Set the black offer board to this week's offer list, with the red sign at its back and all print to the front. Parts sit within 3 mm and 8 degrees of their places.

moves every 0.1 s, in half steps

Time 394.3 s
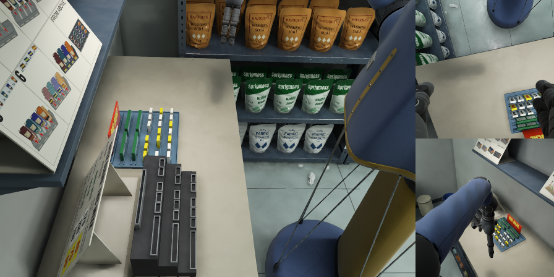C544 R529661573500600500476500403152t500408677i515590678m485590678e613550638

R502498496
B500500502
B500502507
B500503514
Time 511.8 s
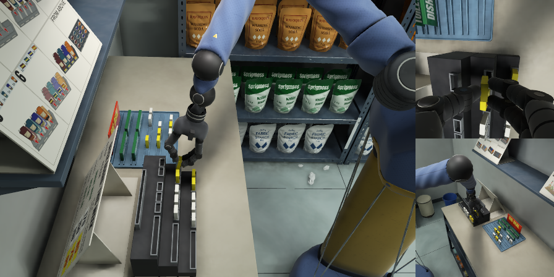C544 R484720453475596490597525499008t500484676i515514678m485514678e549566533

R503502500
Re495512504
hold
hold
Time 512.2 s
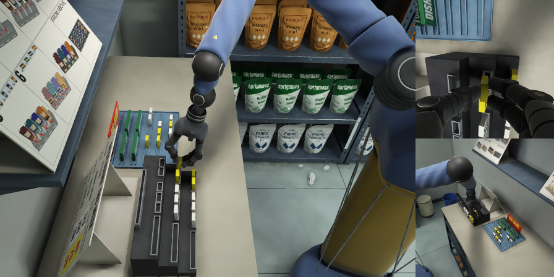C544 R485721453475596490597525499008t500484676i515514678m485514678e549567534

hold
hold
R502496496
hold
hold
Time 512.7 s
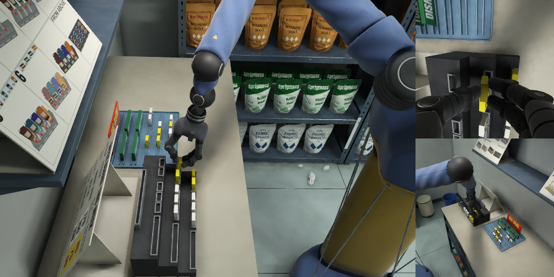C544 R485721453475596490597525499008t500484676i515514678m485514678e549567533

R502508499500500503500
R502516499499502506500
R504512502
R508504504
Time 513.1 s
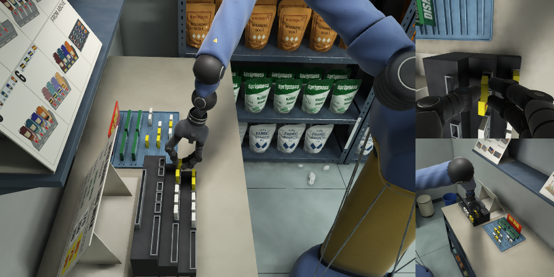C544 R485723453473596490596527498008t500484676i515514678m485514678e548568534

R509498506
R508498504500498497500
R500500500503498490500
R492502496507498482500
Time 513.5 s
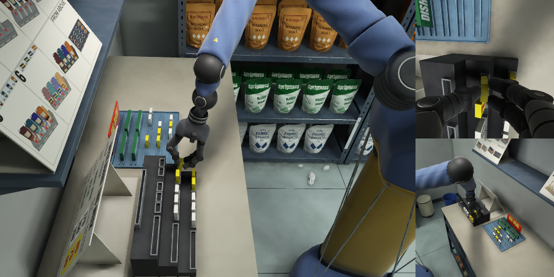C544 R486724454476596490597524499008t500484676i515514678m485514678e548567533

R487504492510498477500
R486506491512500476500
R488506491512500479500
R492504493510500483500
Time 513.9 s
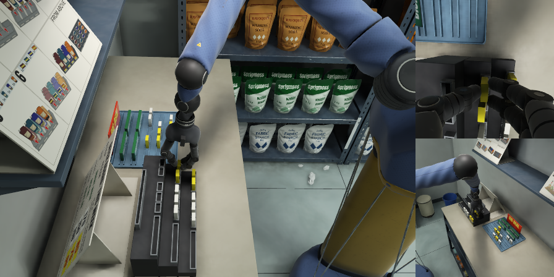C544 R483726453492600497600508501008t500484676i515514678m485514678e538569525

R498500497
R502498499502500496500
R503498500
hold
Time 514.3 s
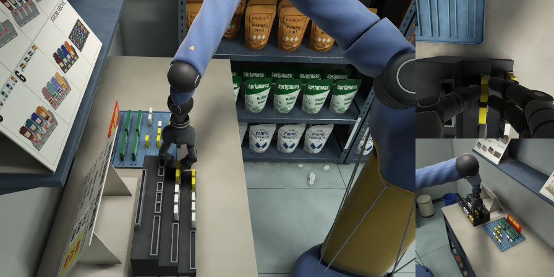C544 R482726453497600499600504501008t500484676i515514678m485514678e535570522

R502498499501500502500
hold
Rt500504499i500497499m500496499
Rt500501500i500499500m500499500
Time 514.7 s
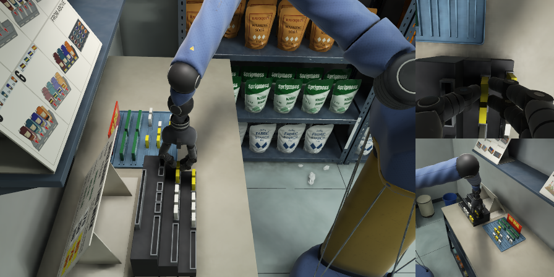C544 R482726452496600499600504501008t500484676i515514678m485514678e535570522

Rt500499500i500502500m500502500
Rt500497500i500503500m500503500
Rt500496500i500504500m500504500
Rt500494500i500506500m500506500
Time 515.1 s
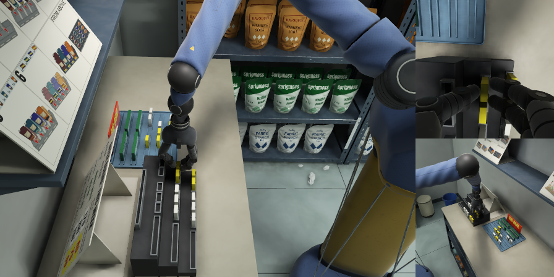C544 R482726452496600499600504501014t500480677i515517678m485517679e535570522

Rt500497500
hold
hold
hold
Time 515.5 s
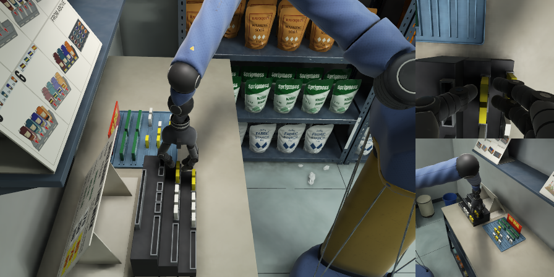C544 R482726452496600499600504501022t500477677i515522678m485522679e535570522

R503486500
R503468500
R499456508e516488511
R491456522
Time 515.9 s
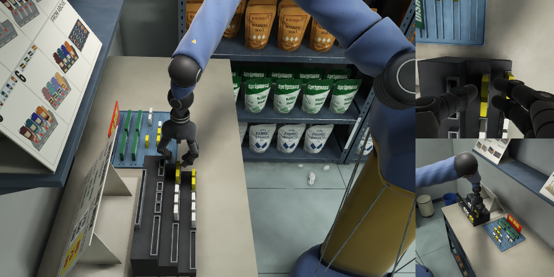C544 R482720454496600499600504501022t500477677i515522678m485522679e538567523

R479466546
R469482571
R462498589500500497500
R458506597e511502512
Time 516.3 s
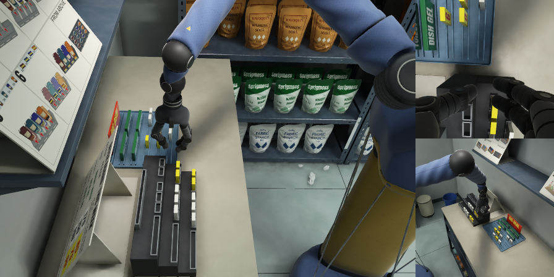C544 R475717469497600499600503501022t500477677i515522678m485522679e543563526

R457512600e507510512
R457514600
R459512601502500499500
R457512600
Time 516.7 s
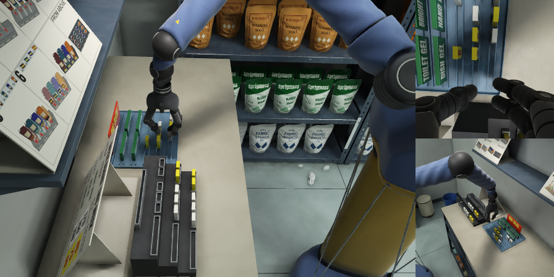C544 R466721491499600499600501501022t500477677i515522678m485522679e545563528

R458512597
R456512598e484524499
R458512597502500499500e480528497
R457512600e475532494
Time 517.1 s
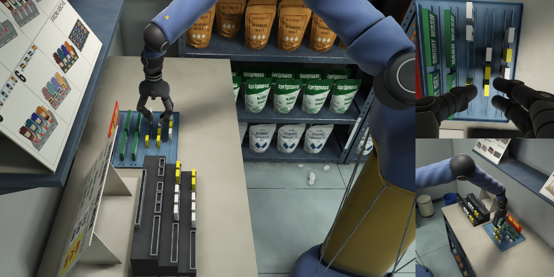C544 R457724512500600499600500501022t500477677i515522678m485522679e544566529

R459516596e471534492
R460518590e468538491
R467526575e467544492
R477534555e467548492
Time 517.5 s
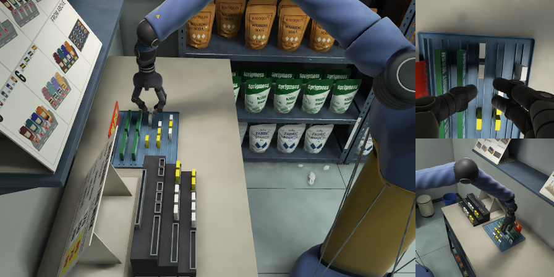C544 R449730530500600499600500501022t500477677i515522678m485522679e540572528

R487538532e468546491
R496532511e474540492
R500522500e480530493
R503508498e484522495
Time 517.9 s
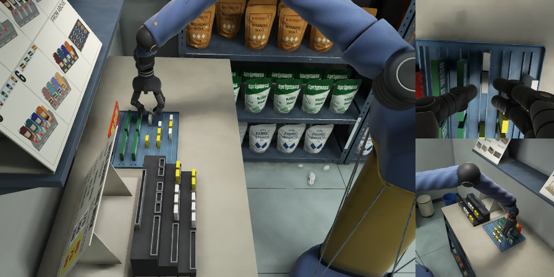C544 R448736533500600499600500501022t500477677i515522678m485522679e537577528

Re485516494
hold
hold
R500516497502498499500
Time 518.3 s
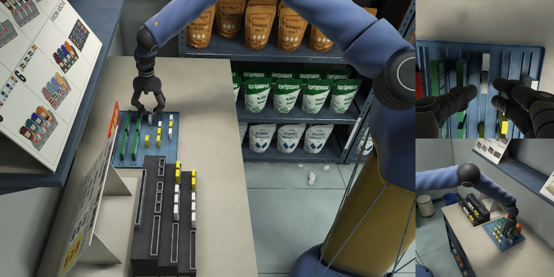C544 R448736533499600500600501501022t500477677i515522678m485522679e537577528

R500532497
R499532496
R500520500501502502500
hold
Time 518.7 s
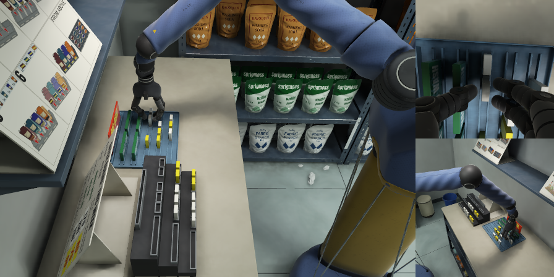C544 R447743533500600500600500501022t500477677i515522678m485522679e534581527

hold
R503496498
hold
hold
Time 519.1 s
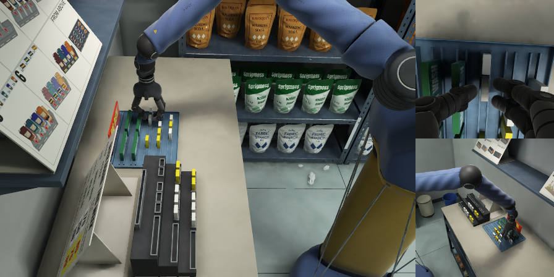C544 R447743533500600501600500501022t500477677i515522678m485522679e534581527

hold
Rt500505500i500494500m500494500
hold
Rt500505500i500494500m500494500
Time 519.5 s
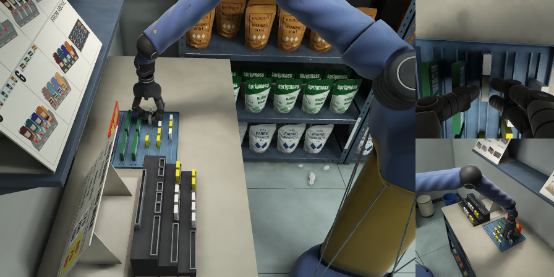C544 R447743533500600501600500501013t500482677i515517679m485517679e534581527

Rt500505500i500494500m500493500
Rt500505500i500494500m500494500
Rt500502499i500498499m500498499
Rt500504498i500497498m500497498
Rt500507496i500495497m500494497
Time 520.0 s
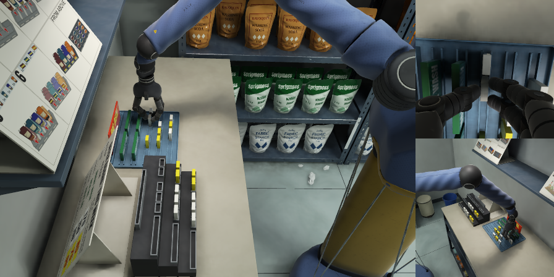C544 R447743533500600501600500501009t500483677i515514679m485515679e534581527

Rt500509496i500494497m500493497
Rt500508497
R503484498i500494498
R503466498e500500500
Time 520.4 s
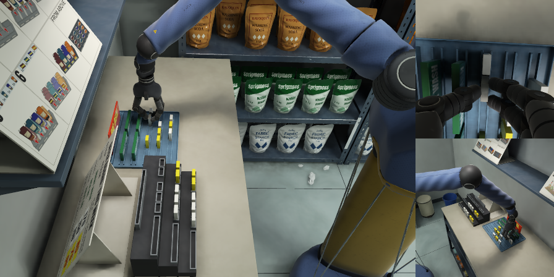C544 R447742533500600501600500501008t500484676i515514678m485514678e534581527

R503448488
R507438470500500503500
R513438445
R518442424498500504500
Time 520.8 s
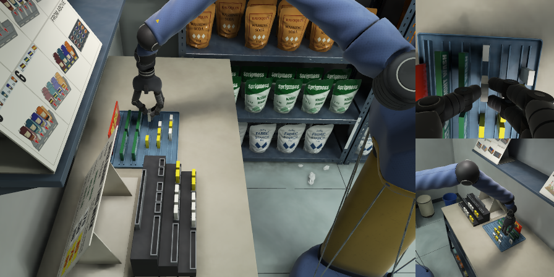C544 R449731528498600501600502501008t500484676i515514678m485514678e539573528

R521450404
R521454399496500505500e511484502
R522460396496500505500e509492506
R523460400496500505500
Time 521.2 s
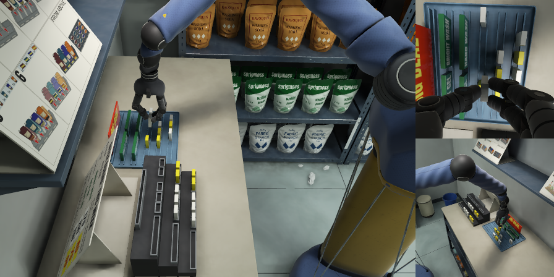C544 R452721508494600499600506501008t500484676i515514678m485514678e544566529

R523460398495500504500
R521462399495500506500
R522462396495500506500
R525466396495500506500e495504496
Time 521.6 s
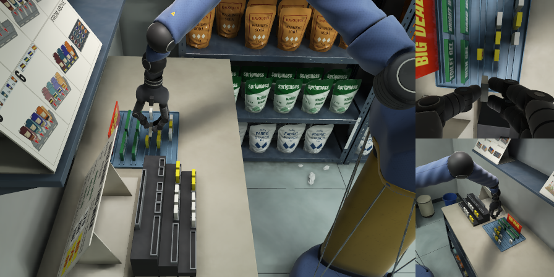C544 R456714486489599497599511501008t500484676i515514678m485514678e547563529

R523468395495500506500e489510496
R523472395495500506500e484512492
R524474392496500505500e478512487
R523478395498500507500
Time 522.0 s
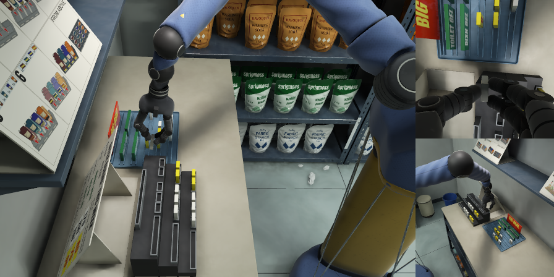C544 R461708464484599494599516500008t500484676i515514678m485514678e545563528

R522480393496500508500
R524482392495500506500
R525484394496500505500
R523488395496500505500e457530473
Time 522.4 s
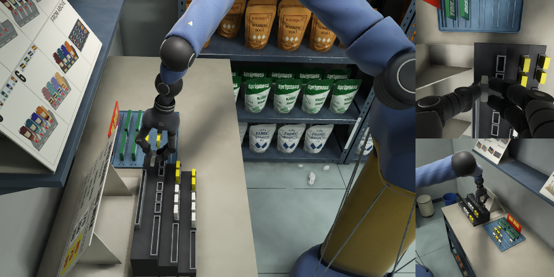C544 R465705442479598492598521500008t500484676i515514678m485514678e540565524

R524490392496500505500
R523490395496500505500
R525492396498500504500
R522498406498500504500
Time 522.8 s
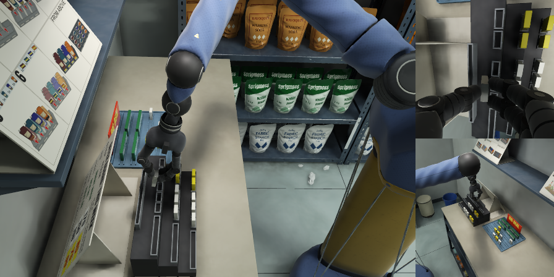C544 R469703420476597490597524499008t500484676i515514678m485514678e530571516

R519510423
R514522442
R509530466
R505530486
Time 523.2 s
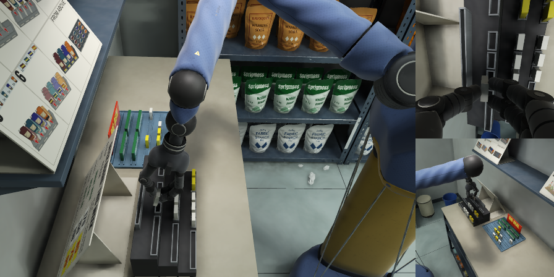C544 R471708407475596490597525499008t500484676i515514678m485514678e521577509

R506520498
R506506501
hold
hold
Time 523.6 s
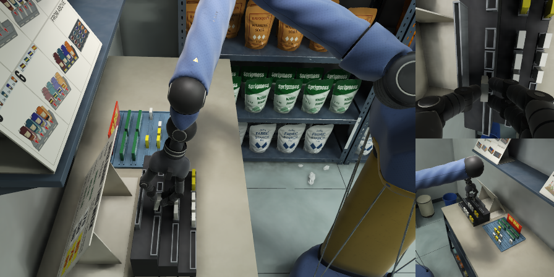C544 R471711406475596490597525499008t500484676i515514678m485514678e520579508

hold
hold
R504496505
R504496505
hold
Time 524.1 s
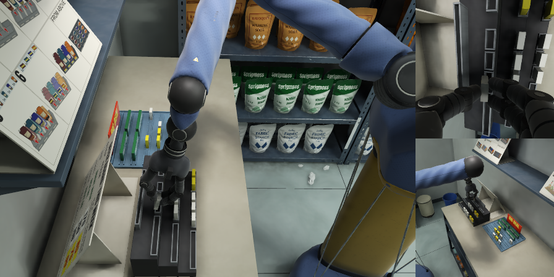C544 R471711407475596490597525499008t500484676i515514678m485514678e521578508

hold
R506506501
R506512501498502501500
R508510504e498512504
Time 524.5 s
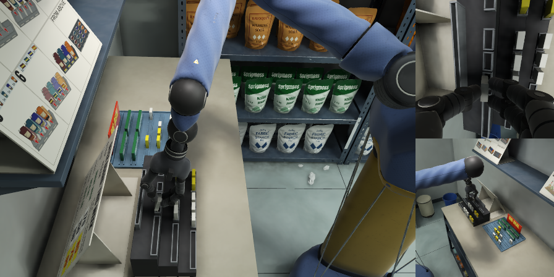C544 R472713407475596490597525498008t500484676i515514678m485514678e520579508

R509502506
R510498507499500498500
R508498507500500497500
R500500503503498488500
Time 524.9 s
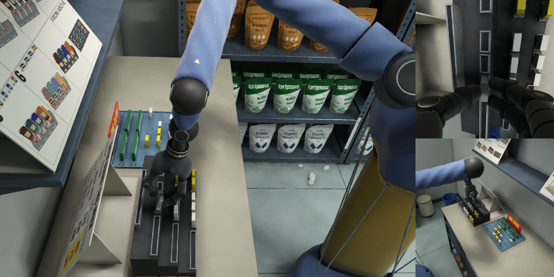C544 R473713408476597490597524498008t500484676i515514678m485514678e521579509

R493502498506498481500
R488504494510498477500
R488506494512498476500
R490506493512500479500
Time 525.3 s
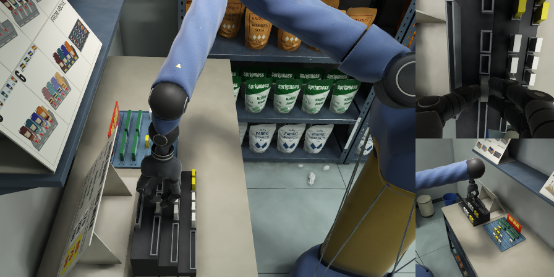C544 R470715407493600496600507501008t500484676i515514678m485514678e516583504

R494504495508500484500
R499500498506500491500
hold
hold
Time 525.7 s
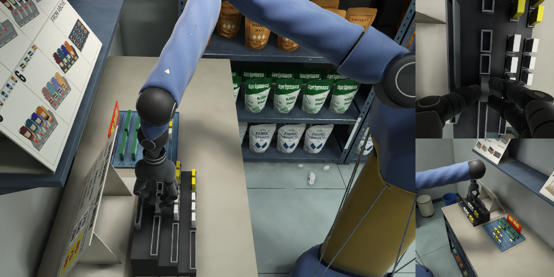C544 R470715407499600499600501501008t500484676i515514678m485514678e512587499

hold
hold
Rt500504499i500497499m500497499
Rt500499500i500499500m500499500
